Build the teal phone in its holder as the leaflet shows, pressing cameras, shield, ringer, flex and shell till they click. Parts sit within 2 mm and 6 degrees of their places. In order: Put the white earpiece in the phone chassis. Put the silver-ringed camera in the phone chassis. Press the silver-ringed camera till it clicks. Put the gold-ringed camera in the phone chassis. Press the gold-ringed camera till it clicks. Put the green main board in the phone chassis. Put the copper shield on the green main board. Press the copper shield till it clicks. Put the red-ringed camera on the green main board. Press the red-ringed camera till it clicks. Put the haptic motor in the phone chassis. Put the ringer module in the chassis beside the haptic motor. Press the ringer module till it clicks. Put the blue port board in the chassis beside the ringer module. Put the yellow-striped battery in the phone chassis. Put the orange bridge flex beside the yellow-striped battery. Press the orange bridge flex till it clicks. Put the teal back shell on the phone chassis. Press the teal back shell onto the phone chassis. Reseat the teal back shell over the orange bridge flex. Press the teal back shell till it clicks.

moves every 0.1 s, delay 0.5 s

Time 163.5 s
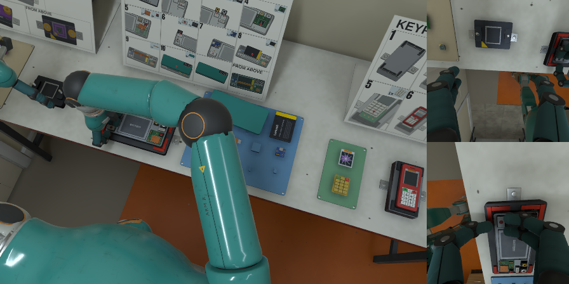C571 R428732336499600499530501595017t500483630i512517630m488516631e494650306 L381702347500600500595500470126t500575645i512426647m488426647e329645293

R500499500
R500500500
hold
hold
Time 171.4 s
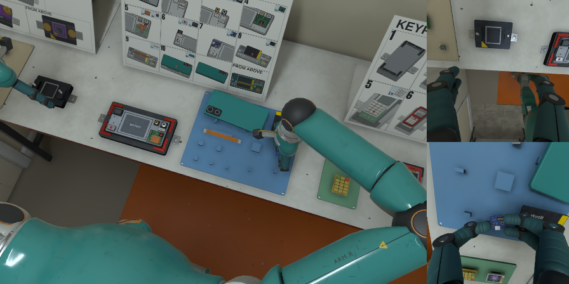C571 R540735320500600499514501599018t500481630i512516630m488516631e579652261 L381702347500600500595500470126t500575645i512426647m488426647e329645293

R500500500
hold
hold
hold
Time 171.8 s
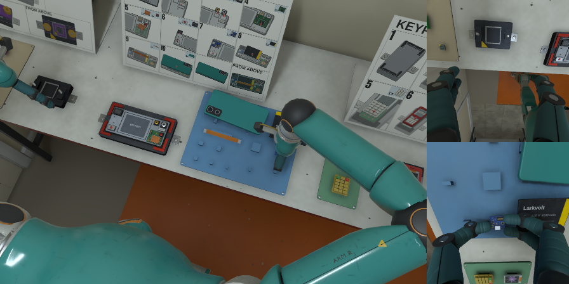C571 R540735320500600499530501595018t500481630i512516630m488516631e579652261 L381702347500600500595500470126t500575645i512426647m488426647e329645293

Rt500501500i500499500m500499500
Rt500500499i500499500m500499500
Rt500498500i500502500m500502500
Rt500497500i500503500m500503500
Rt500497500i500504500m500505500
Ri500503500
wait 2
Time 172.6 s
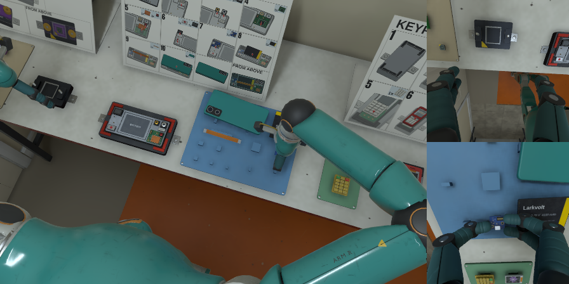C571 R539735320500600499531501595019t500481630i512516631m488516631e579652261 L381702347500600500595500470126t500575645i512426647m488426647e329645293

R500499500
R500497500
R500494500
R500490500
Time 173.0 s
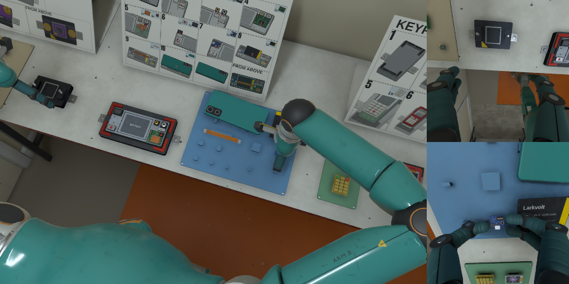C571 R539735320500600499531501595025t500478630i512520631m488521631e579652261 L381702347500600500595500470126t500575645i512426647m488426647e329645293

R500490500
hold
R500499500
hold
hold
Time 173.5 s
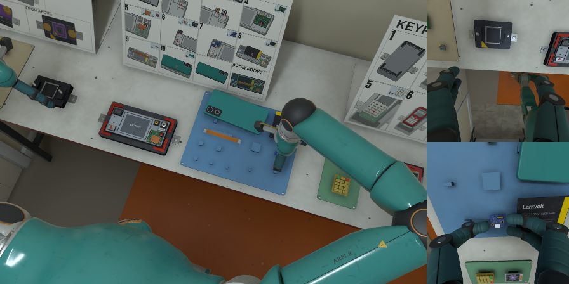C571 R540733320500600499531501595026t500478630i512520631m488521631e579651260 L381702347500600500595500470126t500575645i512426647m488426647e329645293

hold
R500500500500494500500
R500500500500487500500
R500501500500480500500
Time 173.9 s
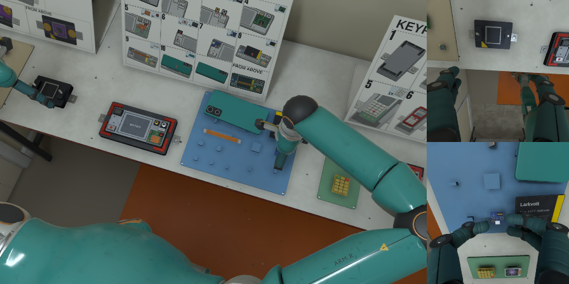C571 R540731320500600499531501595026t500478630i512520631m488521631e579651260 L381702347500600500595500470126t500575645i512426647m488426647e329645293

R499500500500473500500e499499501
R499500500500466500500
R499500500500463500500
R500501500500462500500
R500500500500461500500e500500500
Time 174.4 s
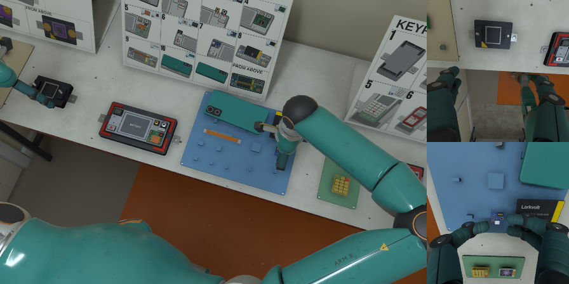C571 R540731320500600499513501599026t500478630i512520631m488521631e580651260 L381702347500600500595500470126t500575645i512426647m488426647e329645293

R500500499500461500500
R500500500500461500500
R500501500499464500500
R500500500500469500500
